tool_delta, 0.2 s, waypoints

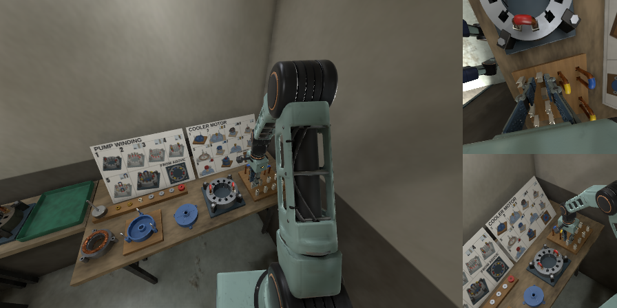R 116 643 503, 0 100 0, -38 0 92, 24. Base. Camera 696, 0 67 74, 100 0 0

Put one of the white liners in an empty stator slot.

R500500500500500500483 B500500500
